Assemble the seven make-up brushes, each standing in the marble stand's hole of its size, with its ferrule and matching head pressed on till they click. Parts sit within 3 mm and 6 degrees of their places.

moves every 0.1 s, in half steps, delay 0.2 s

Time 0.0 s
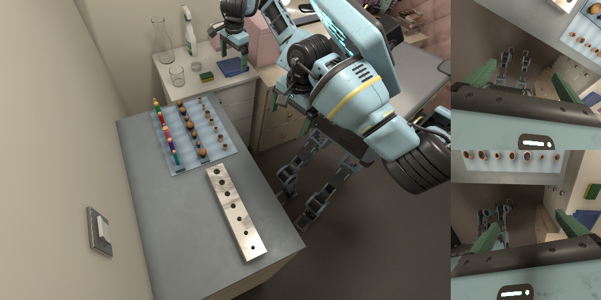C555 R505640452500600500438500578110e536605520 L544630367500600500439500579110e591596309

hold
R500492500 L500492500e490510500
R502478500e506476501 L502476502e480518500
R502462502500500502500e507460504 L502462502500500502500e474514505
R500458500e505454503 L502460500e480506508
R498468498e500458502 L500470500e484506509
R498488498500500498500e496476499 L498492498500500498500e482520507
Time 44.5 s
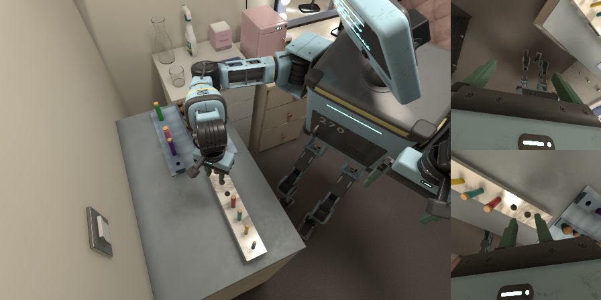C555 R488668343500600500408500539034e480629418 L590622301500600500428500569110e655592268

R424502575
R422498573
R422500573
R422500573
R424500573
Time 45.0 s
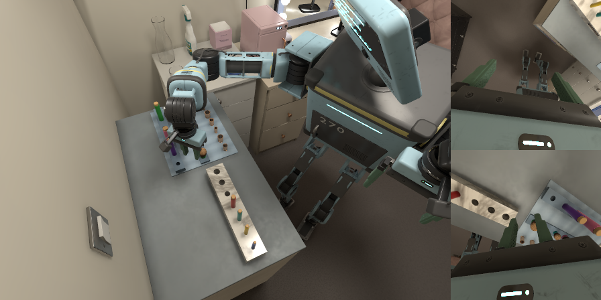C555 R467668363500600500408500539034e480629437 L590621301500600500428500569110e655592268

R429500569e508492541
R444500555
R464498537
R482498516
R493500505
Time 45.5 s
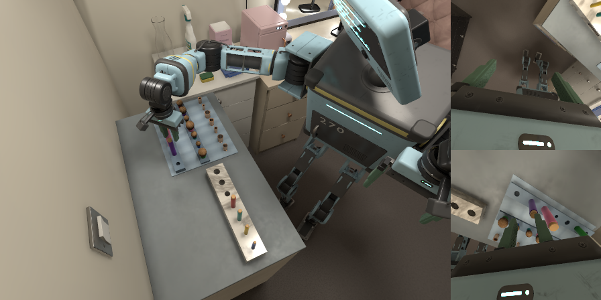C555 R448668381500600500408500539034e482629449 L590621301500600500428500569110e655592268

hold
hold
R502518498
R502540498
R500558500
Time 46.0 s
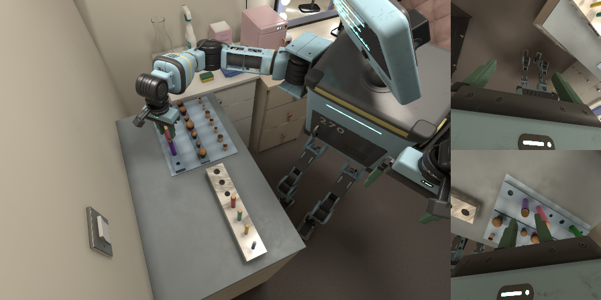C555 R445668383500600500408500539034e482628450 L590621301500600500428500569110e655592268

R498566500
R500554500
R500532500
R500514500
hold
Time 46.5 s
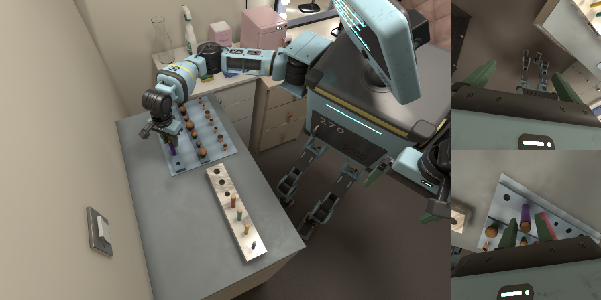C555 R445682383500600500408500539034e482633451 L590621301500600500428500569110e655592268

hold
R500500500500500500466
hold
hold
hold
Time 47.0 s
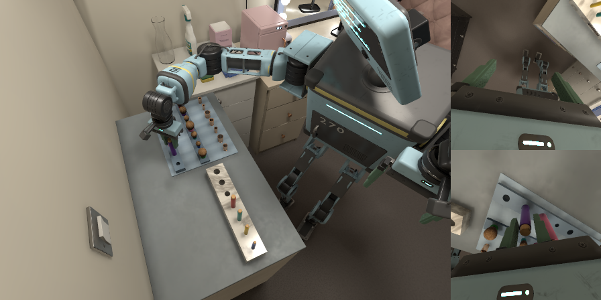C555 R445683383500600500408500539023e482634451 L590621301500600500428500569110e655592268

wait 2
R500480500
R502454498
R507426495
R511408489e497468488
R522418480
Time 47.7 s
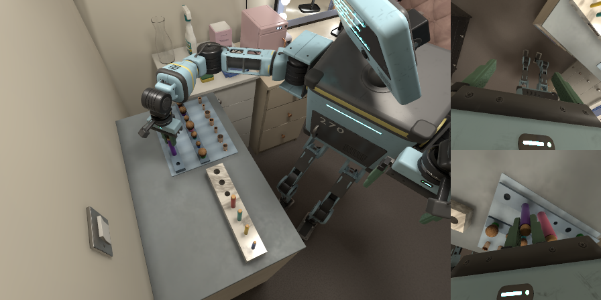C555 R445679383500600500408500540018e482632451 L590621301500600500428500569110e655592268

R537444470
R557476453
R570494439
R581508432
R583516430e494502459
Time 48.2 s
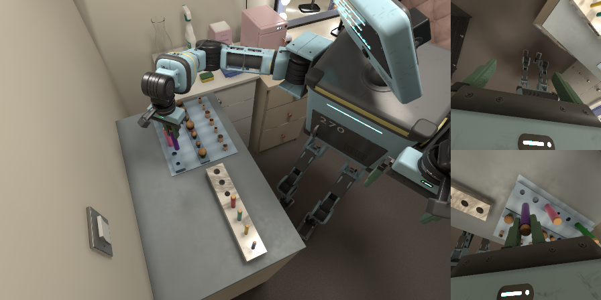C555 R454661376500600500408500539018e481627446 L590621301500600500428500569110e655592268

R583522430e495502453
R583522430e496506443
R583522430e498508440
R583522432
R583522432
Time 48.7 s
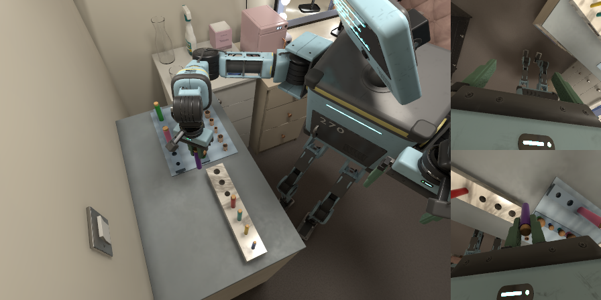C555 R477665357500600500408499540018e480628433 L590621301500600500428500569110e655592268

R579522433
R561516448
R540510466
R520504484
hold
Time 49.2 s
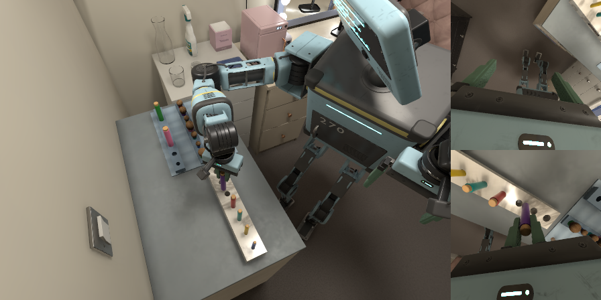C555 R498671340500600501408500539018e481631414 L590621301500600500428500569110e655592268

hold
hold
R498506500
R496514500
R498522500
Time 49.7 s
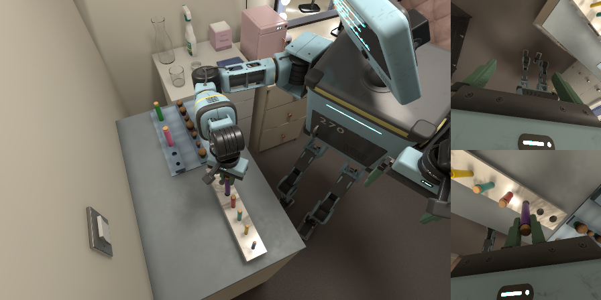C555 R501672338500600500408500539018e481632412 L590621301500600500428500569110e655592268

R500526500
R500530502e499508506
R500536502e499508506
R500532500
R500524500
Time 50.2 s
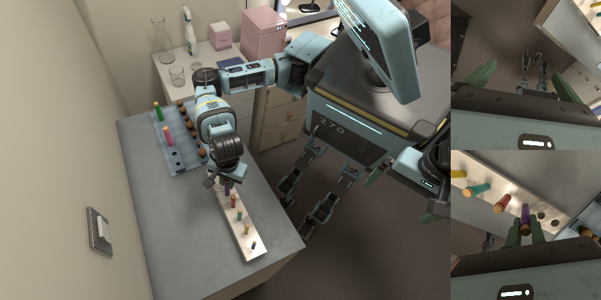C555 R500679338500600500408500539018e481634413 L590621301500600500428500569110e655592268

R500512500
hold
hold
R498502500500500500518
hold
hold
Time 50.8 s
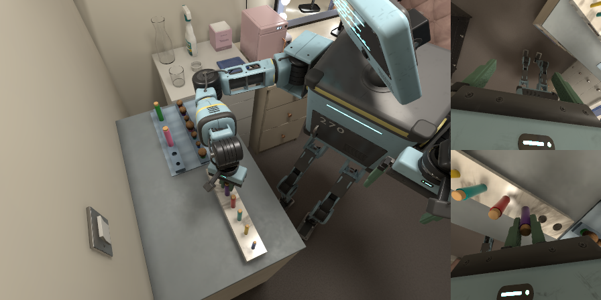C555 R500683338500600500408500539018e481636413 L590621301500600500428500569110e655592268

R500500500
hold
hold
hold
hold
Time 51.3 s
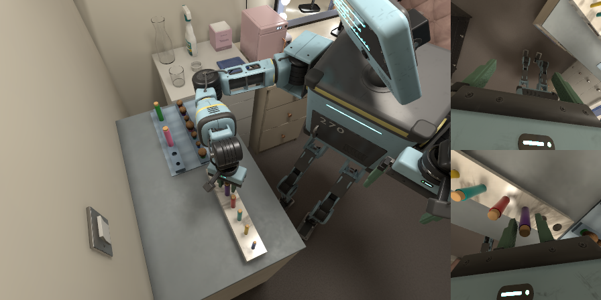C555 R500683338500600500408500539036e481636413 L590621301500600500428500569110e655592268

R500480500
R500458500
R500442500
R498438504
R482448522
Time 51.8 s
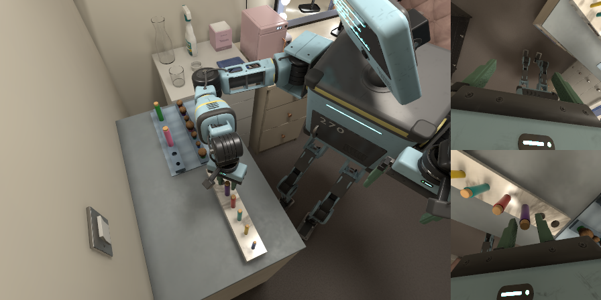C555 R500675338500600500408500539036e481633413 L590621301500600500428500569110e655592268

R463464545
R447480567
R436490580e493492588
R431496586
R431498586
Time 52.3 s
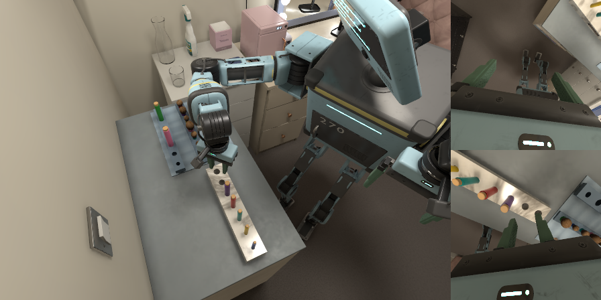C555 R491667349500600500408500539036e480630422 L590621301500600500428500569110e655592268

R431500586
R429498583
R429498585
R431498586
R431498586
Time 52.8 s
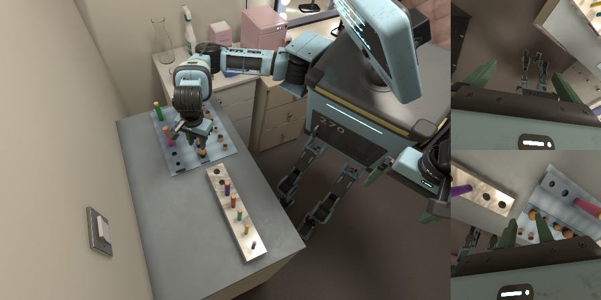C555 R472666372500600500408500539036e481629445 L590621301500600500428500569110e655592268

R431498586
R431500586
R431500586
R431498584
R431498584
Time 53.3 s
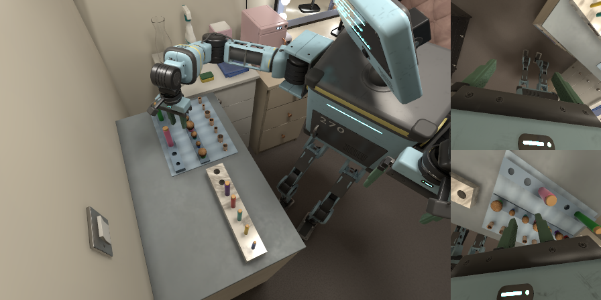C555 R453666395500600500408500539036e486629462 L590621301500600500428500569110e655592268

R431500586e512490525
R433504586
R433506584
R436512578
R450514559
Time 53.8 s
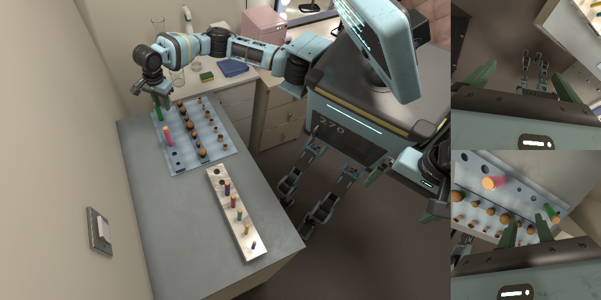C555 R434666418501600500408501539036e489628469 L590621301500600500428500569110e655592268

R468514537
R484508519
hold
hold
hold
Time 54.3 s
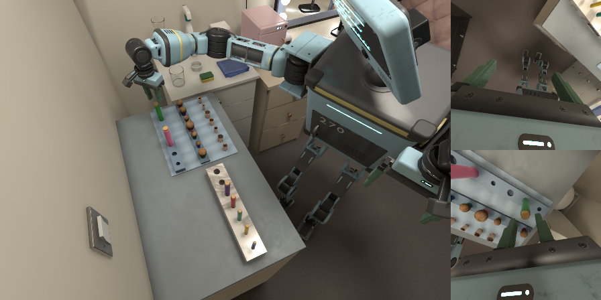C555 R424669430500600500408500539036e489628469 L590621301500600500428500569110e655592268

R500516498
R500534498
R500548498
R500554500
R500544500
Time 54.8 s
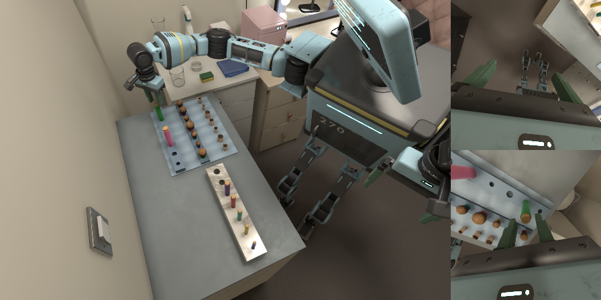C555 R424674430500600500408500539036e490629469 L590621301500600500428500569110e655592268

R500528500
R500512498
R500504500
hold
R500500500500500500464
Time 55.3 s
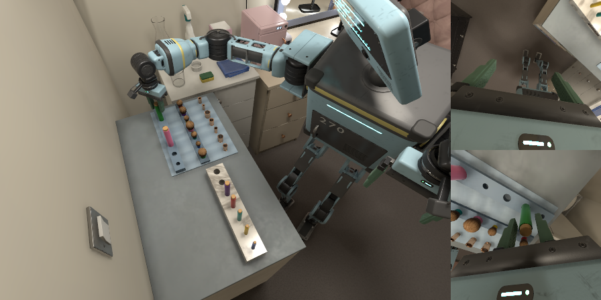C555 R424682430500600500408500539036e490631470 L590621301500600500428500569110e655592268

hold
hold
hold
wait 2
R500480500
R500454500
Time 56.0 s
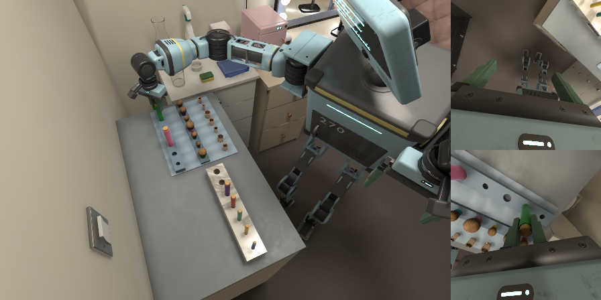C555 R424682430500600500408500539021e490631470 L590621301500600500428500569110e655592268

R502424496
R507408491
R516420481
R525450470
R541478452e502490504
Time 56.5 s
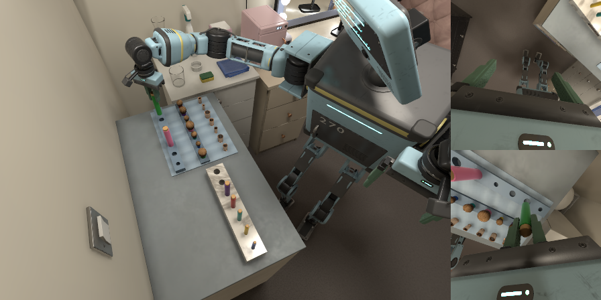C555 R425665428500600500408500540021e489628469 L590621301500600500428500569110e655592268

R557498433
R568504422
R573508415
R573508415
R575510413
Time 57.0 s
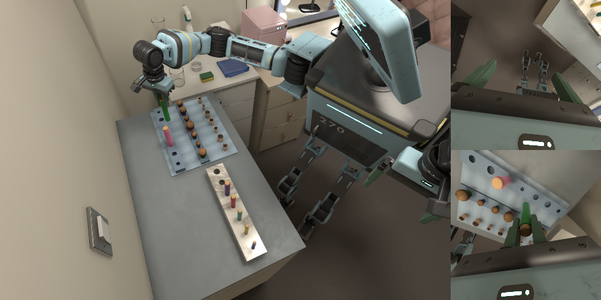C555 R439661412499600501408499540021e489627469 L590621301500600500428500569110e655592268

R575508413
R575508413
R573508415e482498456
R573508415
R575506413
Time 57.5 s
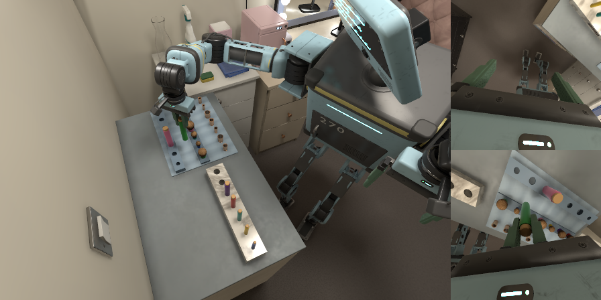C555 R460663389500600501408499540021e486628461 L590621301500600500428500569110e655592268

R575508415
R573510415
R573510415e488502422
R573514417e492500419
R568518420e496504421
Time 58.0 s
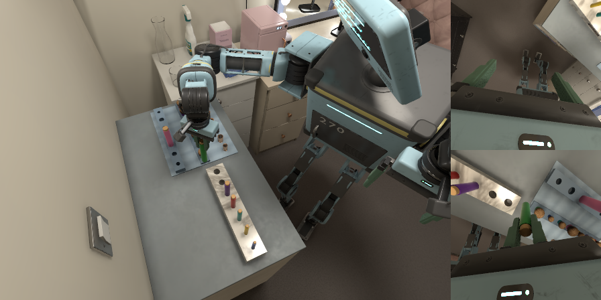C555 R481666366500600500408500540021e481629443 L590621301500600500428500569110e655592268

R554520437
R536516459
R518508482
R505504494
hold
